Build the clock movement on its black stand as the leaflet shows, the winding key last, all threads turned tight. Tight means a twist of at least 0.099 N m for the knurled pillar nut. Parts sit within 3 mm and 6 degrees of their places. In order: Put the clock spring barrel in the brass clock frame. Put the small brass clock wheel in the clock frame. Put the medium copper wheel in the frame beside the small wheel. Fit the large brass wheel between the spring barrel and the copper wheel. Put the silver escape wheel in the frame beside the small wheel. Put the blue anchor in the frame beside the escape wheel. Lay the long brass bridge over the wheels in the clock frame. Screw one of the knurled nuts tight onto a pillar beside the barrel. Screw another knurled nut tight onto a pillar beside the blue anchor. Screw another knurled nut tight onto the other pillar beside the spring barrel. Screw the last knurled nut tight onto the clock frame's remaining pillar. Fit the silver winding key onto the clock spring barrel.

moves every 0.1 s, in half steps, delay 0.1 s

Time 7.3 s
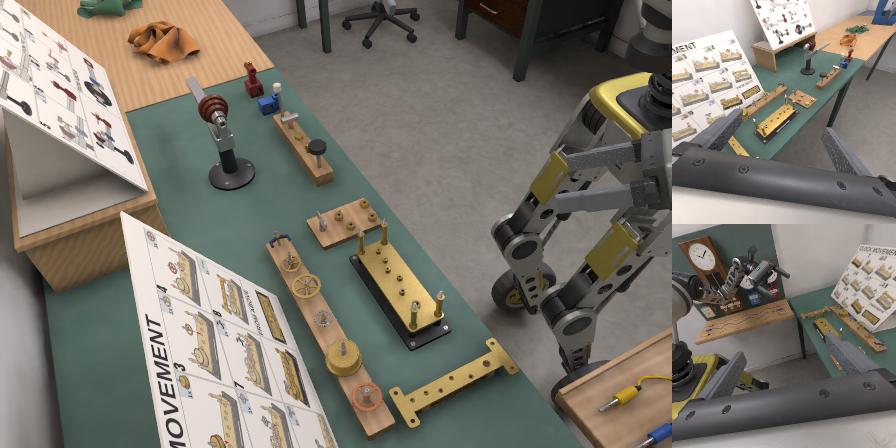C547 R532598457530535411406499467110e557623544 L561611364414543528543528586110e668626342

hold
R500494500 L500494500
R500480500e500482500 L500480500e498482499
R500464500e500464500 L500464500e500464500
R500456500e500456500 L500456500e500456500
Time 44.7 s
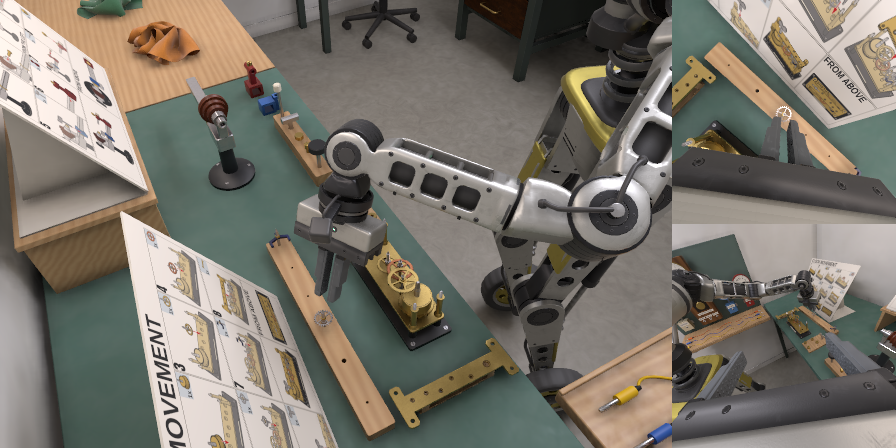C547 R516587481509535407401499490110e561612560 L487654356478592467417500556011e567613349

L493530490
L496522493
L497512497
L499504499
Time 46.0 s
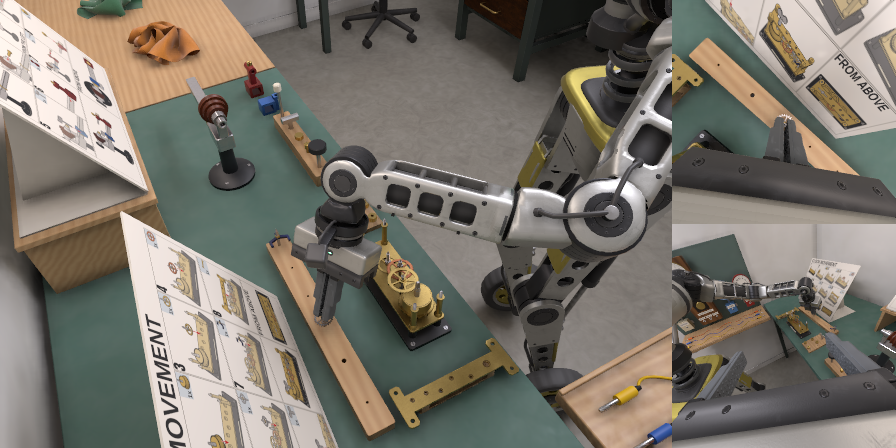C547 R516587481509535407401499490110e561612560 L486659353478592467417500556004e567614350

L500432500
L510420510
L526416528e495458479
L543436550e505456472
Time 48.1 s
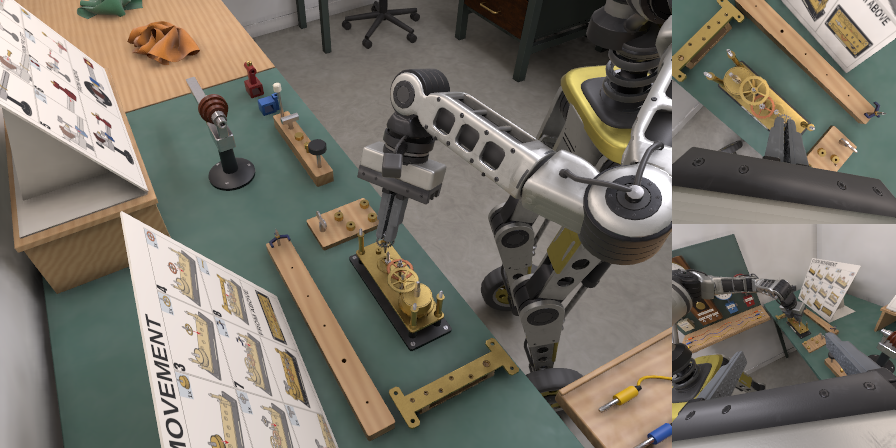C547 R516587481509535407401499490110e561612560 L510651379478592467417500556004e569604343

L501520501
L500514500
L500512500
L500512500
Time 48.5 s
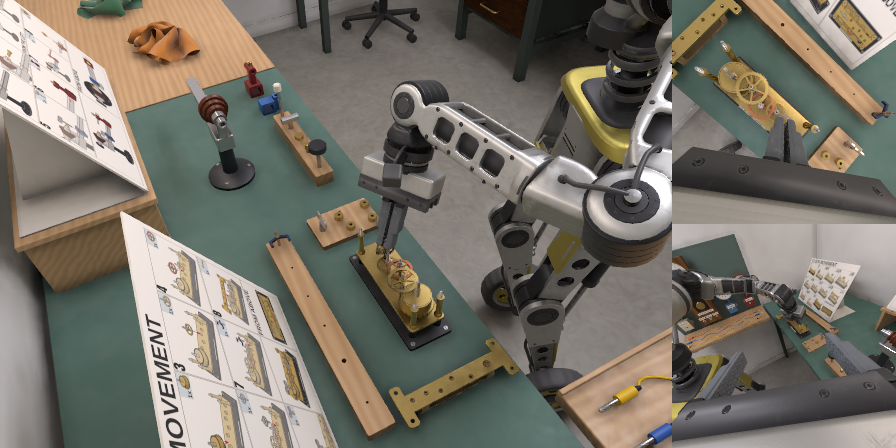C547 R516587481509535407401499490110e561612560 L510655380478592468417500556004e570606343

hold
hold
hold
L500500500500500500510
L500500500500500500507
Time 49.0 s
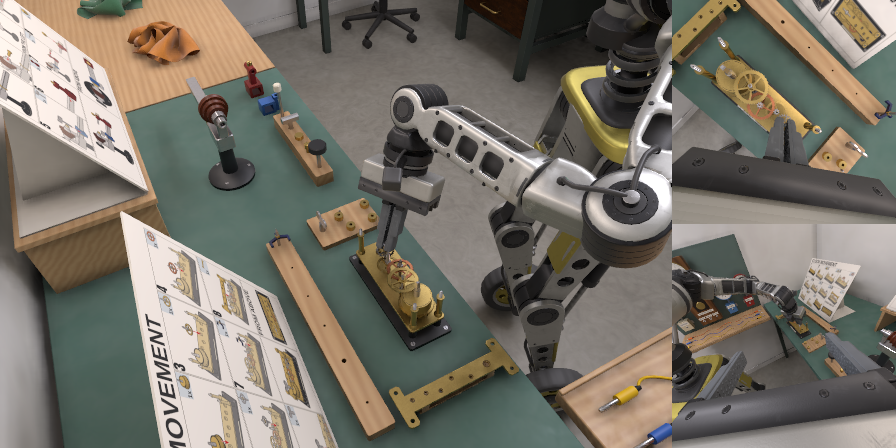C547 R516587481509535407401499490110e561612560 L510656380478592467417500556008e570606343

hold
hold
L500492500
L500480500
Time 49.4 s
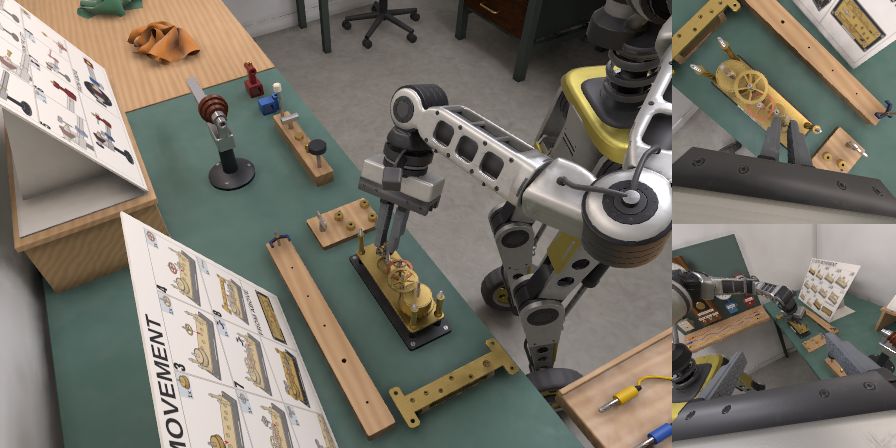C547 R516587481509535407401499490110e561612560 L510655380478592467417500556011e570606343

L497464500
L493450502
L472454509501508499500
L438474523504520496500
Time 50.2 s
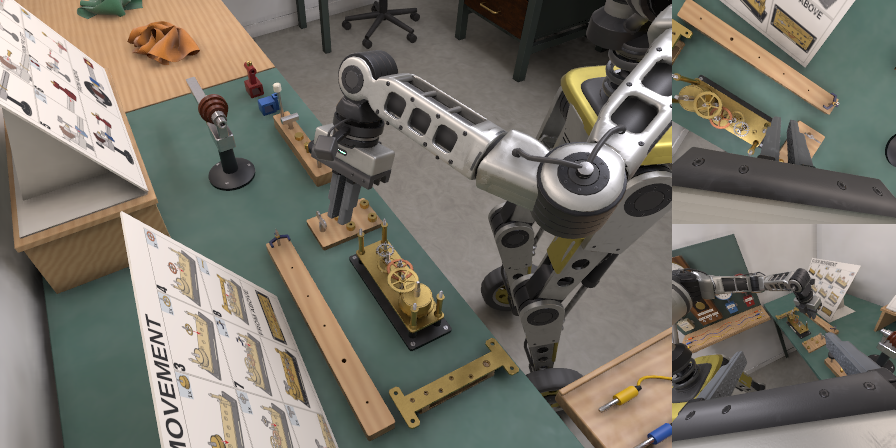C547 R516587481509535407401499490110e561612560 L487645388477595478432501574011e556602354

L407504532506530494500
L418508529507528496500
L441514523504520499500
L466522512
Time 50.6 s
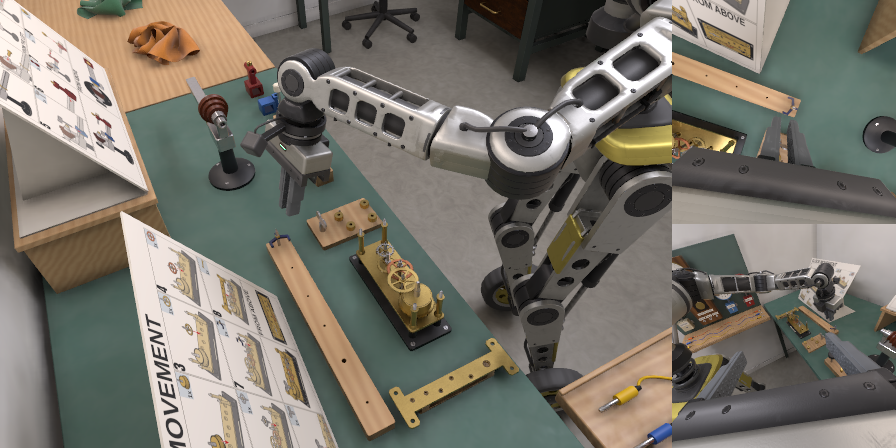C547 R516587481509535407401499490110e561612560 L471646393477596486447500585011e547600364

L486522503500502500500
hold
hold
hold
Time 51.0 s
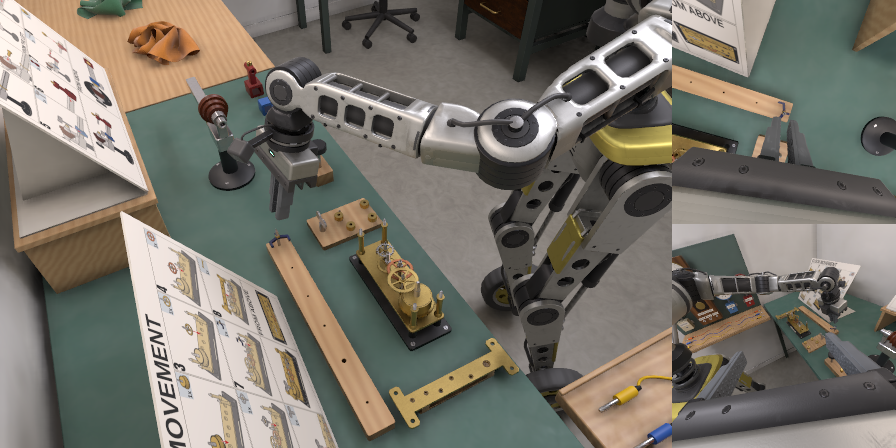C547 R516587481509535407401499490110e561612560 L469649394477596486449500586011e545600369

hold
hold
L496518499
L491534497
L491540497
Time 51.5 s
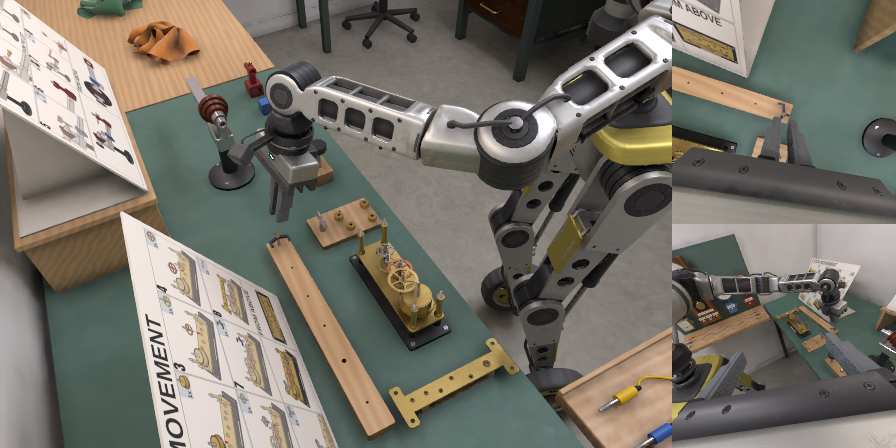C547 R516587481509535407401499490110e561612560 L468653394477596486449500586011e545601370

L491534497
L493530496
L496524496
L497514497
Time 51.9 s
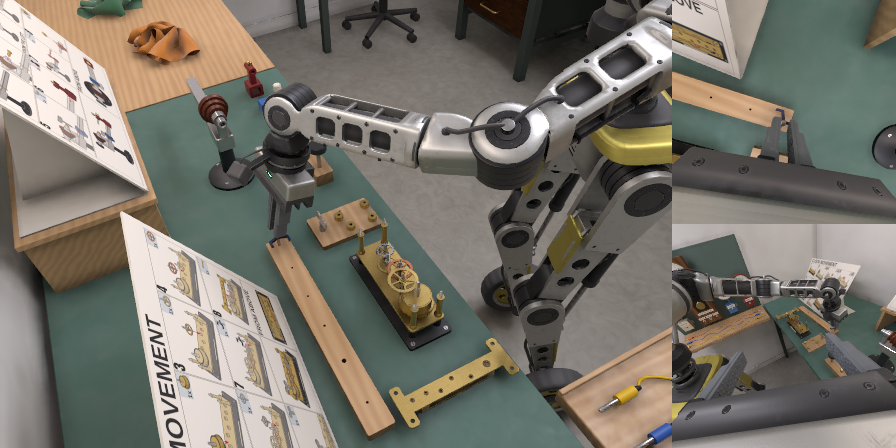C547 R516587481509535407401499490110e561612560 L466660393477596486448500586011e545604372

hold
hold
L500500500500500500489
L500500500
hold
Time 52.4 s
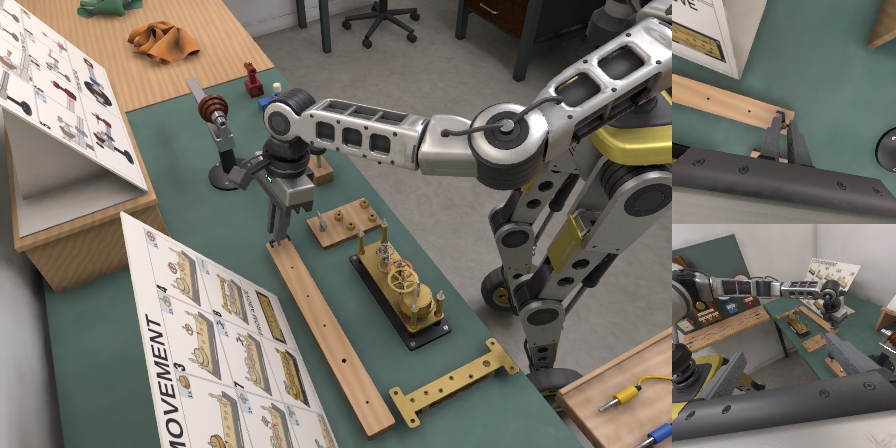C547 R516587481509535407401499490110e561612560 L466660393477596486448500586003e545604372

hold
L500498500
L499486501
L500468500
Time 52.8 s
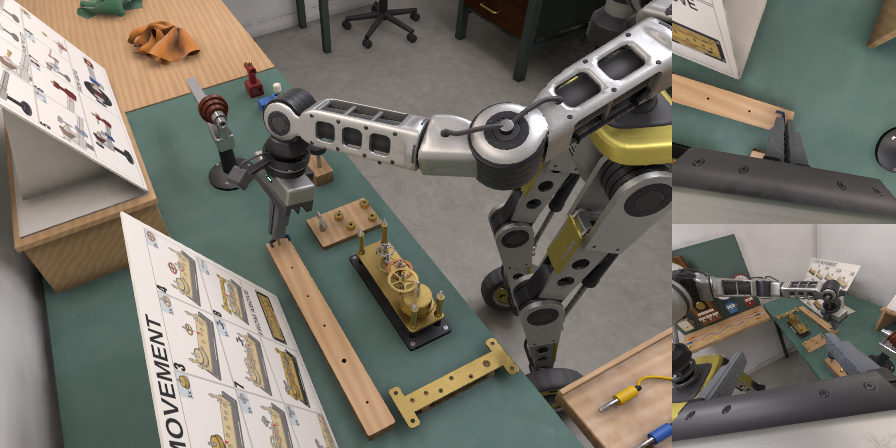C547 R516587481509535407401499490110e561612560 L466659393477596486449500586003e545603372

L500448500
L503432500
L517418497
L537418491
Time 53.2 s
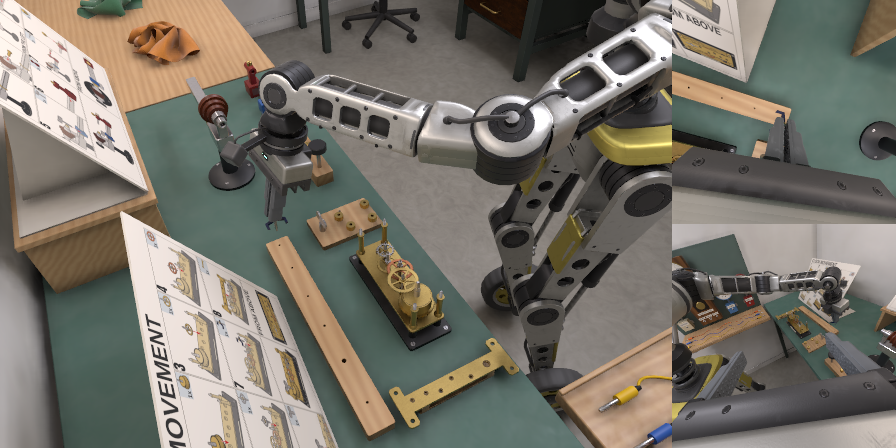C547 R516587481509535407401499490110e561612560 L467648393477596486448500586004e544600370

L566446484
L590480479
L604498476
L604502476
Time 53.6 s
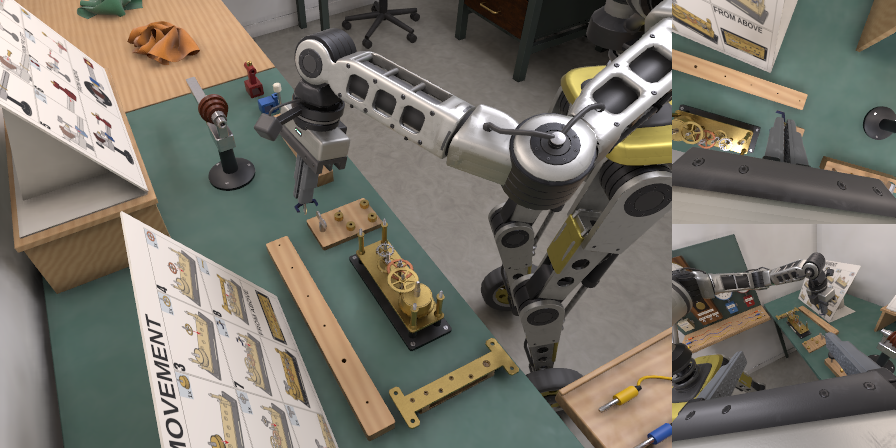C547 R516587481509535407401499490110e561612560 L482638390476596486449500586004e551597358

L603504477
L596508479
L572526484
L542544491501502499500
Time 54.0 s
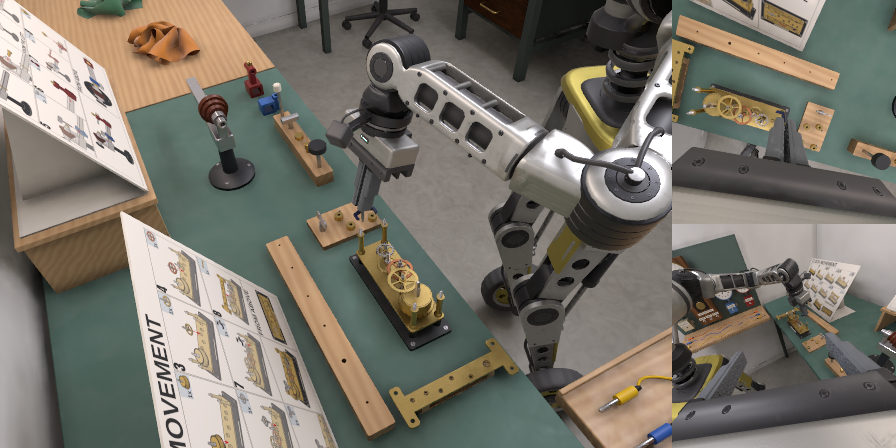C547 R517587481509535407401499490110e561612560 L505640384477596486449500586004e568599342

L520546497
L506536500
L500520500
L500508500
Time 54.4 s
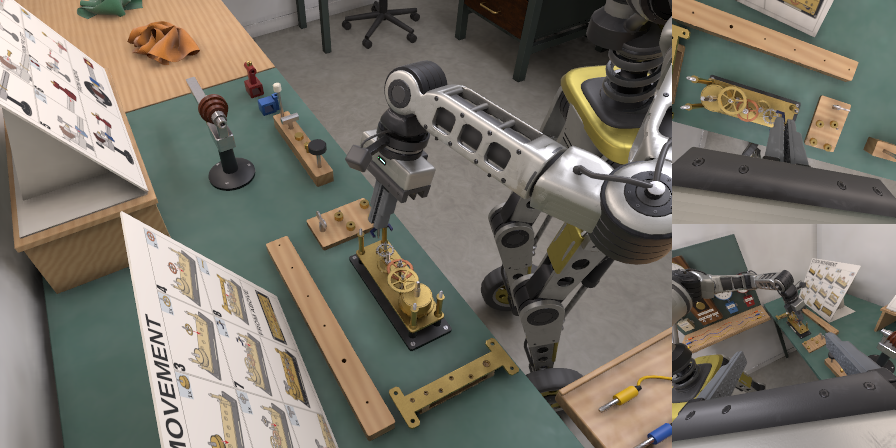C547 R516587481509535407401499490110e561612560 L507647384477596487449500586004e571601341

hold
hold
hold
L500510500500496500500
L500520500500494500500
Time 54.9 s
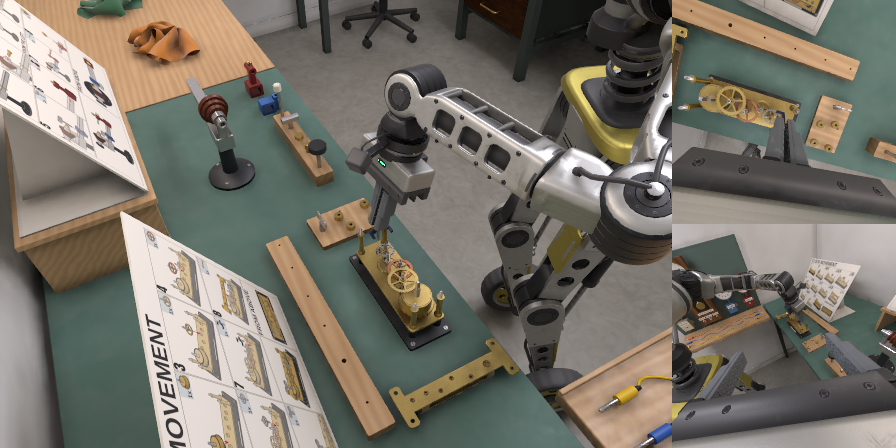C547 R516587481509535407401499490110e561612560 L507648384477596487449500586004e571601341

L501526501
L500524500
L500518500
L500514500
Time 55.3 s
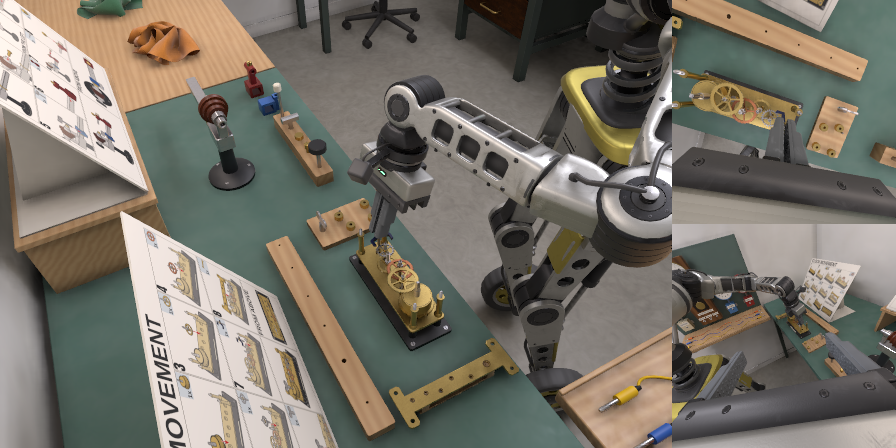C547 R516587481509535407401499490110e561612560 L507653384477596486447500585004e571603341

L500512500
L500512500
L500508500
hold
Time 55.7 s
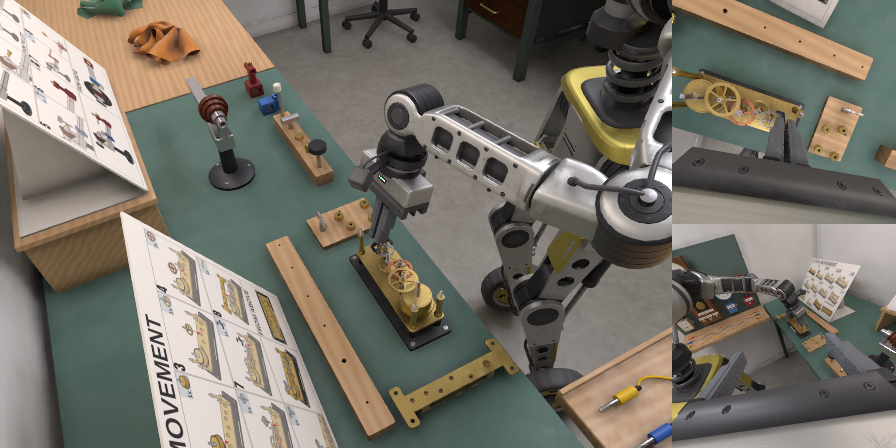C547 R516587481509535407401499490110e561612560 L507655384477596486447500585004e572604341

hold
L500500500500500500510
L500500500500500500507
hold
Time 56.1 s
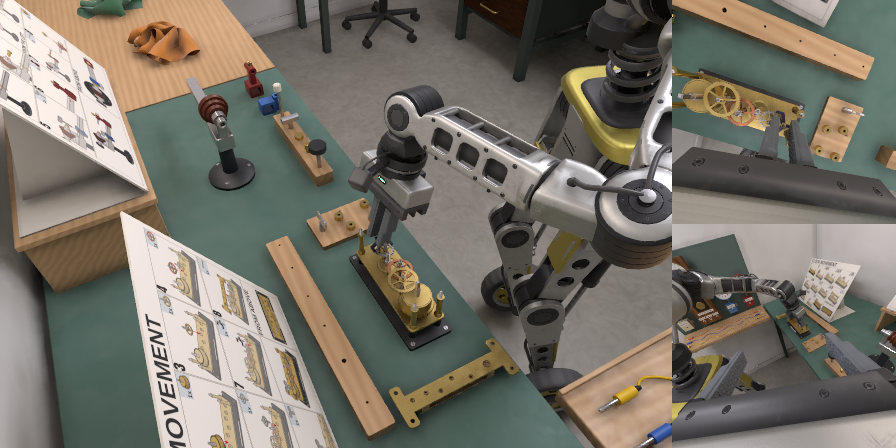C547 R516587481509535407401499490110e561612560 L507656384477596486447500585011e572604341

L500500500
L500492500
L500480500
L500462497
L504450493
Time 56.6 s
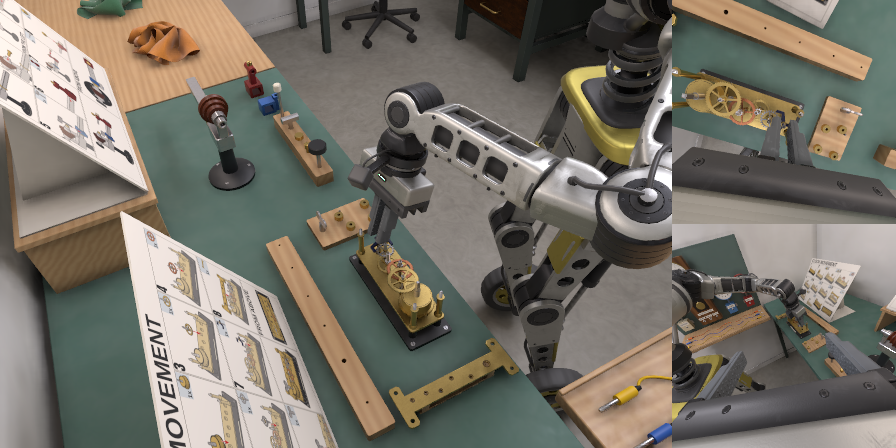C547 R516587481509535407401499490110e561612560 L507654384477596486447500585011e571603341

L515456473499500501500
L530476440496502504500
L543492416496506507500
L547496409496506507500
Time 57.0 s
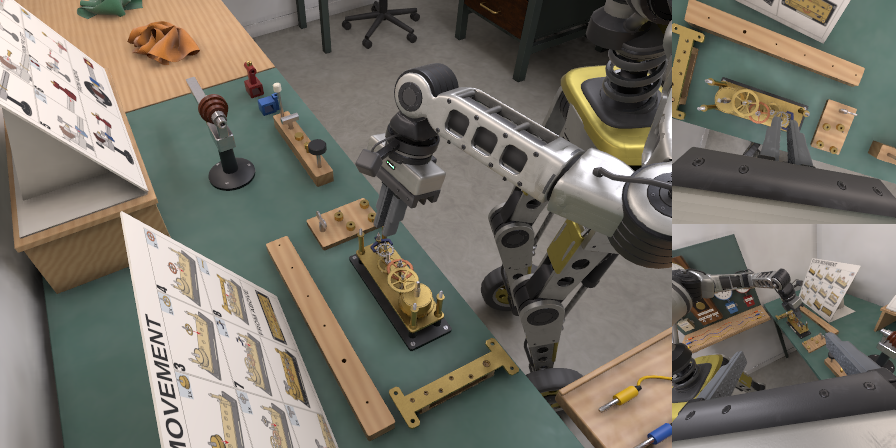C547 R516587481509535407401499490110e561612560 L512645375475596485448500585011e582596333

L547498409497506506500
L546500410497506506500
L547500412497506506500
L547500412496506507500
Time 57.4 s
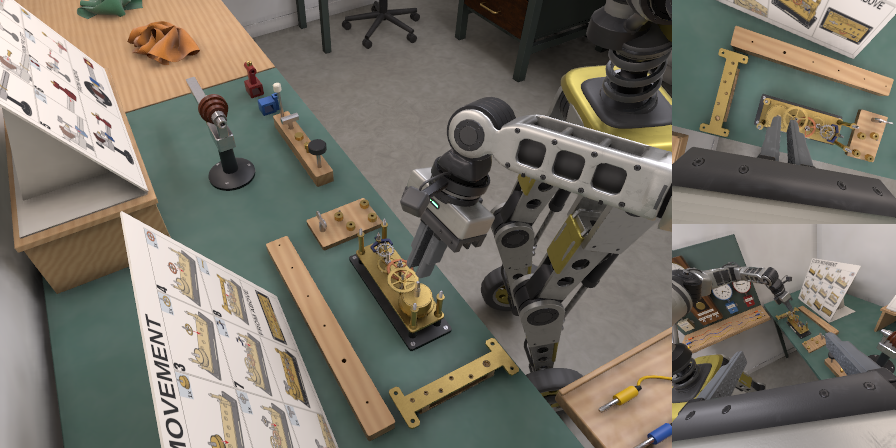C547 R516587481509535407401499490110e561612560 L522645355469594484452500588011e602582326

L546500413494504506500
L544500415496504504500
L536514429499504504500
L522534454499504504500
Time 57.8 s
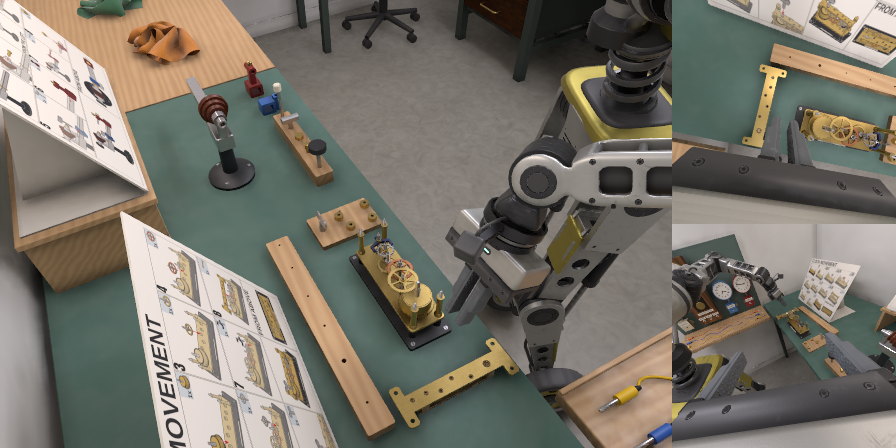C547 R516587481509535407401499490110e561612560 L531645338465592482455500589011e614571326

L511544477
L504538493
L500526500
hold
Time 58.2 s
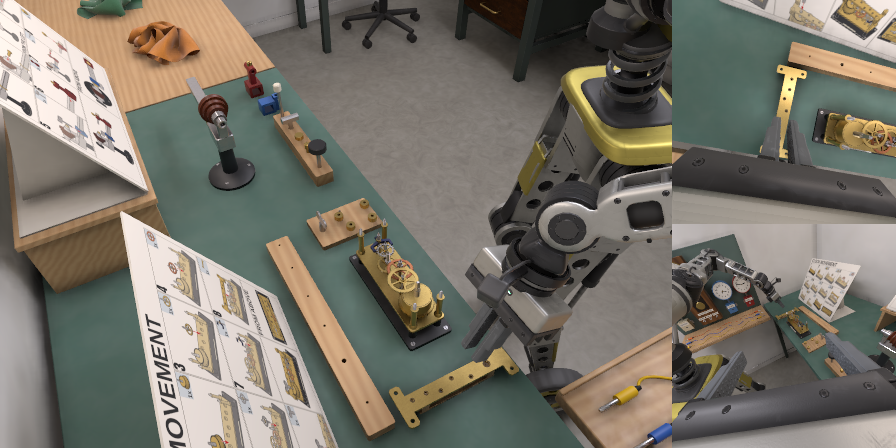C547 R516587481509535407401499490110e561612560 L534653332463591482457500590011e616569326

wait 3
L500500500
hold
hold
L494514497500500500529
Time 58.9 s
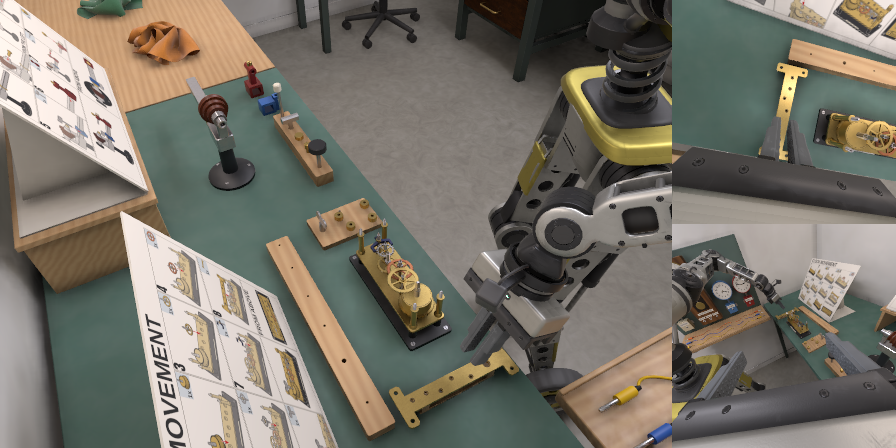C547 R516587481509535407401499490110e561612560 L534654332463591482457500590011e615569326

L489528494
L484540493
L484542493
L484536493
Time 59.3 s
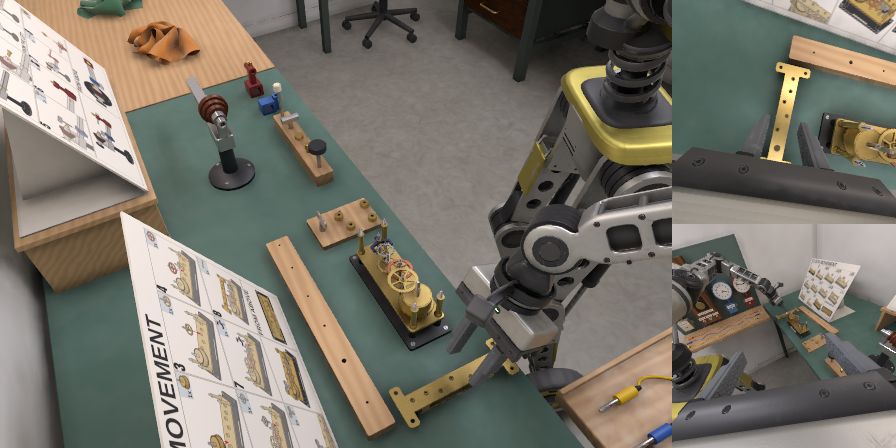C547 R516587481509535407401499490110e561612560 L531662331463591482457500590040e611574326

L489528494
L491524494
L493520496
L496512499
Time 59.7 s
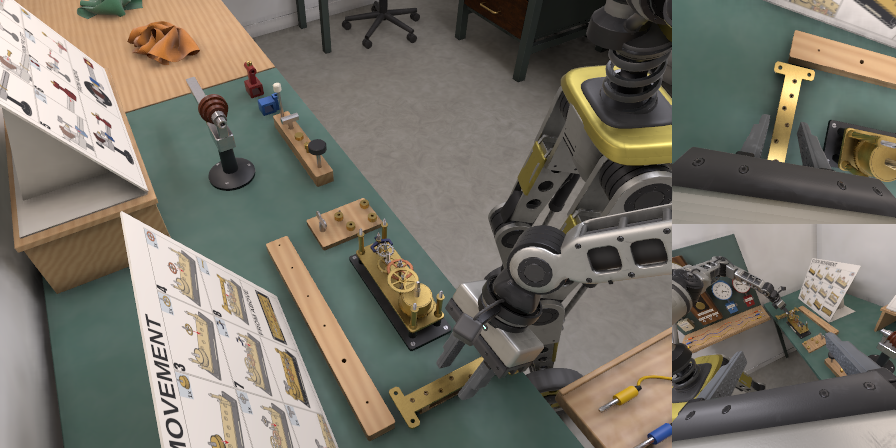C547 R516587481509535407401499490110e561612560 L529667330463591482457500590040e608579326

hold
hold
hold
L499498499500500500460
hold
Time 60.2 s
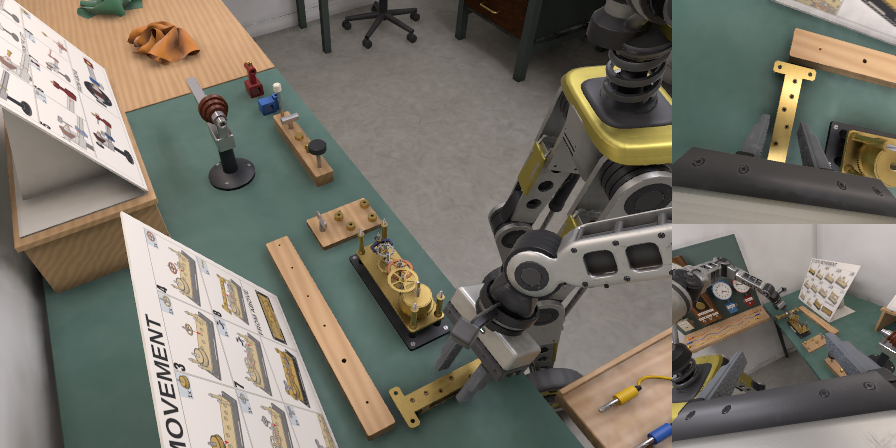C547 R516587481509535407401499490110e561612560 L528668330463591482457500590035e608579326

L500500500
hold
L500492500
L500476500
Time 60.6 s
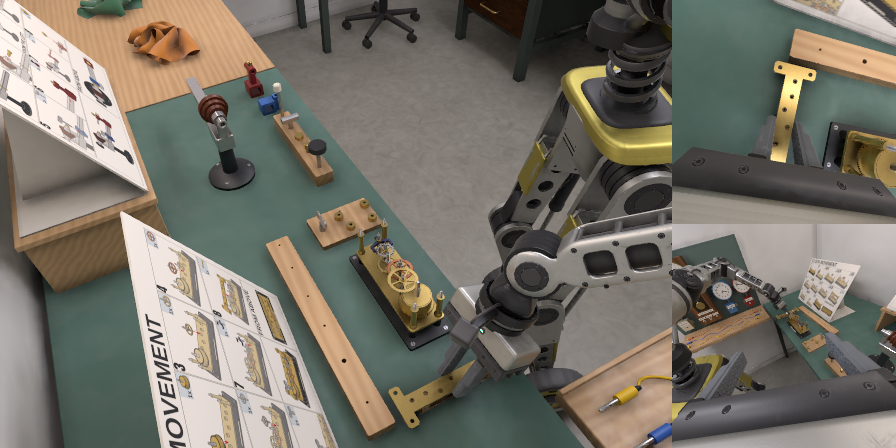C547 R516587481509535407401499490110e561612560 L528668330463591482457500590023e608579326

L500456500500502500500
L501438501500510500500
L499424504500518500500
L496414510500522500500e527472504
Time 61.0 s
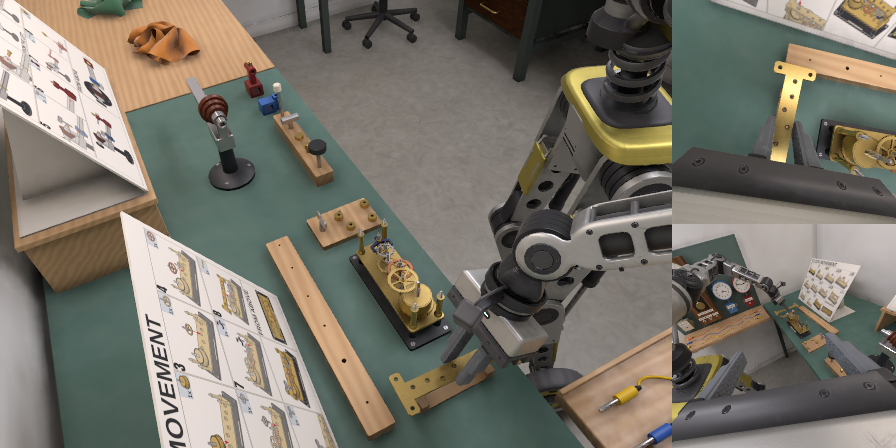C547 R516587481509535407401499490110e561612560 L529657330463591484461500592024e611574326

L493428516500526500500
L490460521500532500500
L486488528500536500500
L485498533500538500500
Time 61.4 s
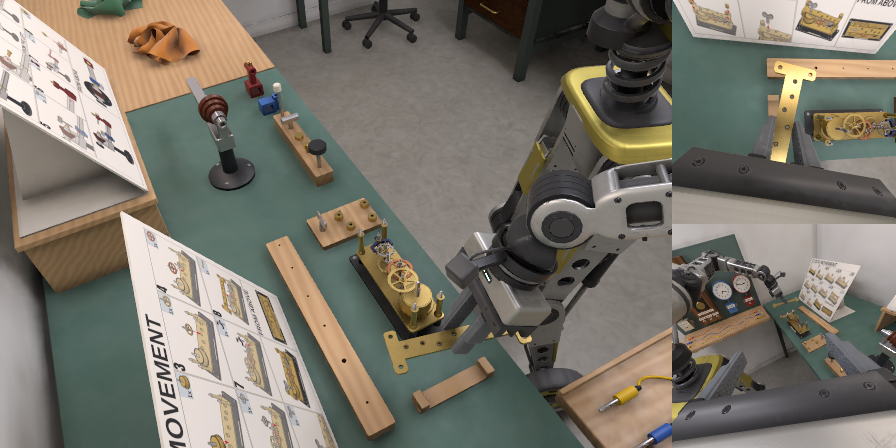C547 R516587481509535407401499490110e561612560 L526645335460591494486500599024e615570326

L485498536500536500500
L486498537500536500500
L488500536500536500500
L488500536501536501500
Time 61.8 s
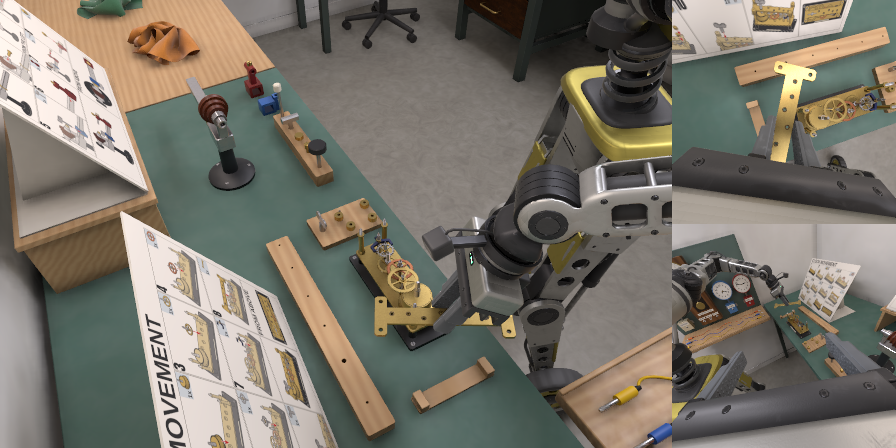C547 R516587481509535407401499490110e561612560 L523645342460592505513500599024e613573326

L486500537501536501500
L488500536500536500500
L486500537500536500500
L486498537500536500500
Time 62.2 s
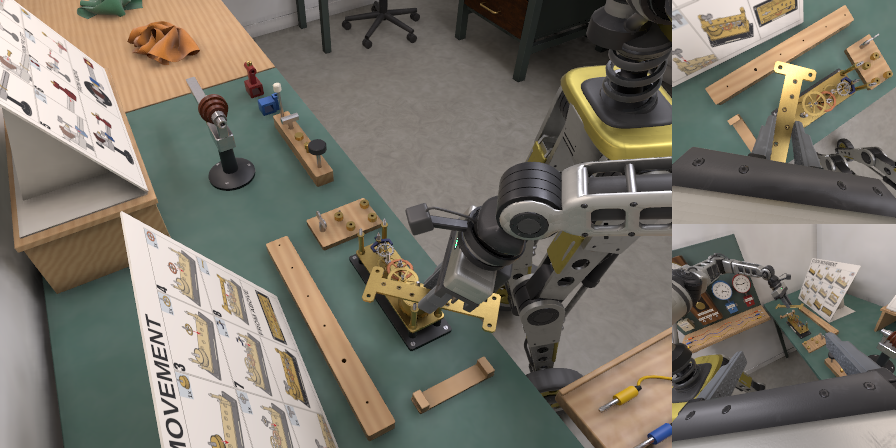C547 R516587481509535407401499490110e561612560 L521645350463591516540500592024e609576326

L486498537500538500500
L486500540500538500500
L486500540500536500500
L486498537500536500500
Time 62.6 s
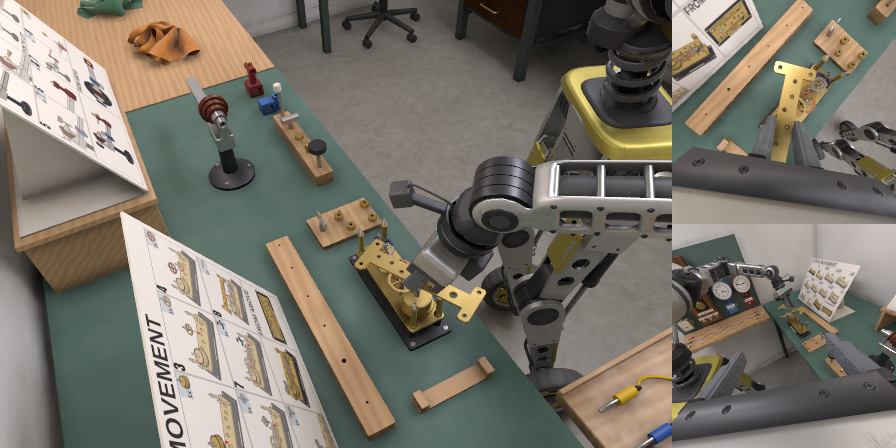C547 R516587481509535407401499490110e561612560 L518645358468591525561500579024e605580326

L486498537500536500500
L488500538500536500500
L488500536500534500500
L489500531500530500500
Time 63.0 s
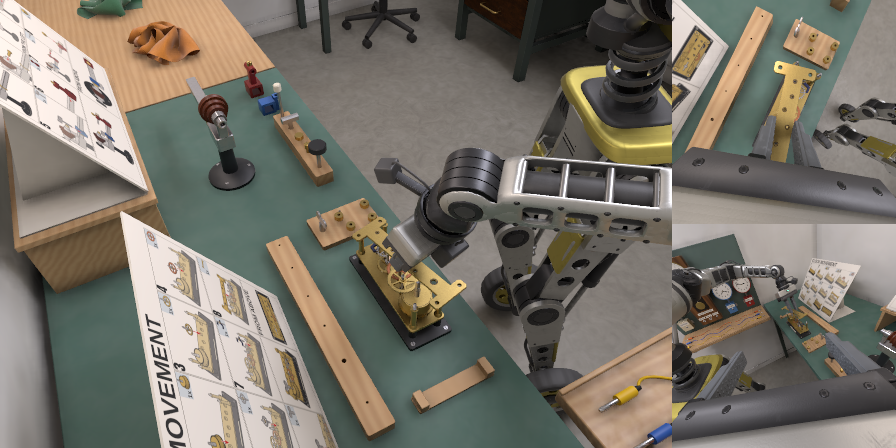C547 R516587481509535407401499490110e561612560 L515645367477591533582500557024e596587327

L492506523500526500500
L495514514500518500500
L499514507500510500500
hold
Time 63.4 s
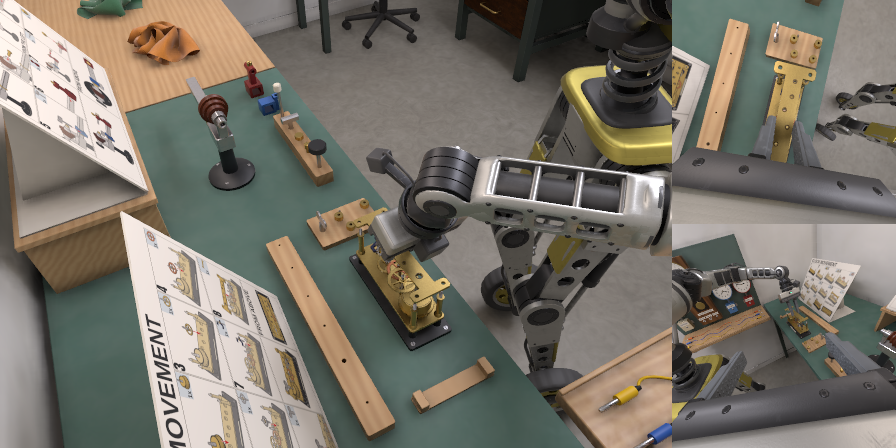C547 R516587481509535407401499490110e561612560 L513647370482591536590500545024e592590329

hold
hold
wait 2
L499508499501502501500
L499516499
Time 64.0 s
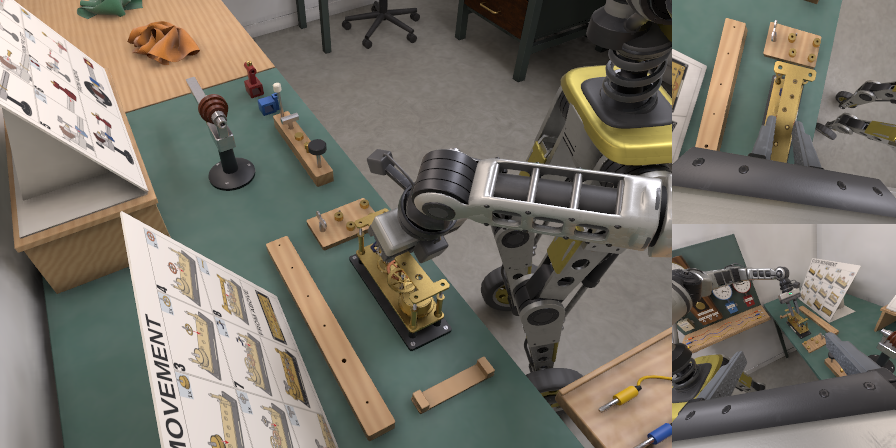C547 R516587481509535407401499490110e561612560 L513648371482591537590500543024e592591329

L500518500
L500514500
L500512500
L500510500
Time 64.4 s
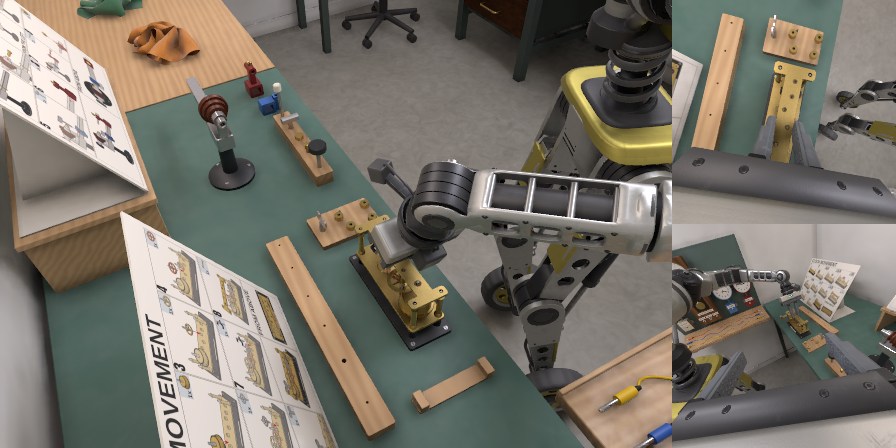C547 R516587481509535407401499490110e561612560 L513651371482591537590500543024e592591329

L500510500
L500510500
hold
hold
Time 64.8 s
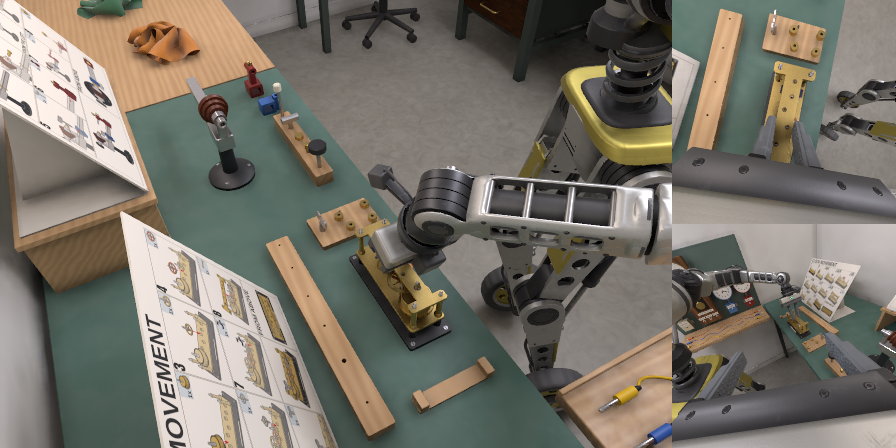C547 R516587481509535407401499490110e561612560 L513653371482591537590500543024e592592329

hold
L500502500500500500510
hold
hold
L500500500
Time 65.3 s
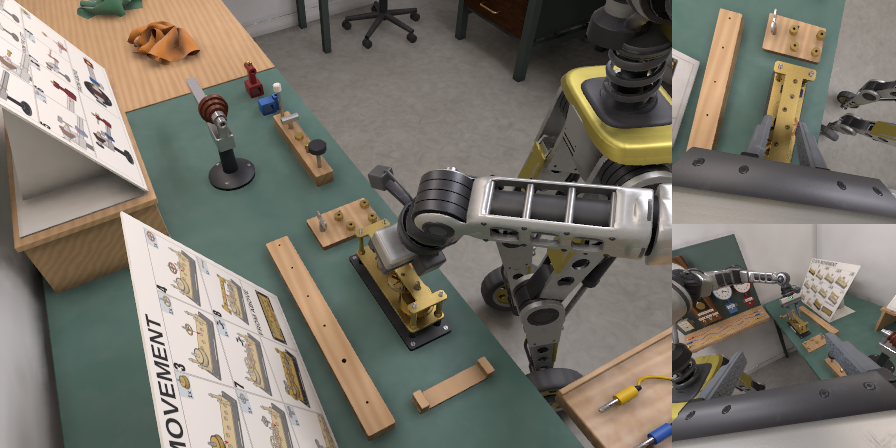C547 R516587481509535407401499490110e561612560 L513654370482591537590500543034e592592329

L500492500
L500478500
L497464506
L493454513
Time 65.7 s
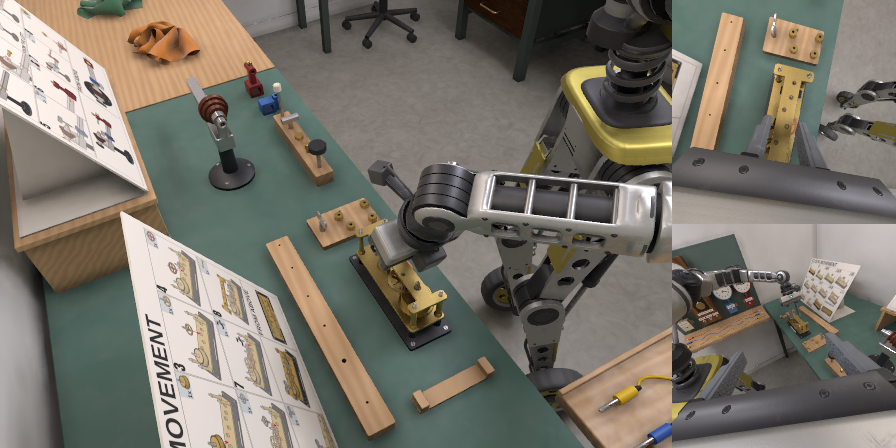C547 R516587481509535407401499490110e561612560 L513649371482591537590500543034e592591329

L482462533496490493500e470498507
L468484561490470482500
L457498581486454475500
L454502584486450475500
